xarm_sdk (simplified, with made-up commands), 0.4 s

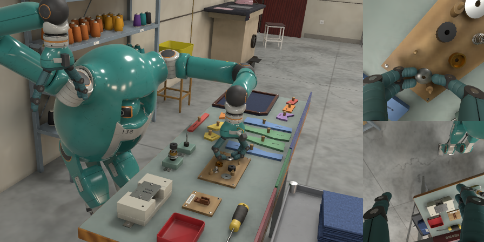R 285 -419 1126, 0 0 -100, 0 100 0, 126, tips 0 -75 146, 12 74 147, -12 74 147. L 533 81 857, 1 0 -100, -50 -87 0, 26, tips 0 23 129, 12 -19 131, -12 -20 130. Base. Camera 1158 -962 1495, -58 71 -39, 76 65 6
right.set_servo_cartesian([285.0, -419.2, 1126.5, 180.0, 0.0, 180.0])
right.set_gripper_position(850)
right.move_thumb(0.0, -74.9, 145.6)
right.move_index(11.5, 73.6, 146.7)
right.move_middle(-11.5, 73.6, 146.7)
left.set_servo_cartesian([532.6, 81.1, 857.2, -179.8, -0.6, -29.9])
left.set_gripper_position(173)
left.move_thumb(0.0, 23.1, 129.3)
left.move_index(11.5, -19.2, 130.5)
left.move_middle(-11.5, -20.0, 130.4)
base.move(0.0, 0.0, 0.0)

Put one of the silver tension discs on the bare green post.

right.set_servo_cartesian([285.1, -419.2, 1126.4, 180.0, 0.0, 180.0])
left.set_servo_cartesian([532.6, 81.1, 866.1, -179.9, -0.5, -29.9])
left.set_gripper_position(73)
left.move_thumb(0.0, 17.3, 127.0)
left.move_index(11.5, -14.2, 128.6)
left.move_middle(-11.5, -15.0, 129.1)
base.move(-0.1, 0.1, 0.0)
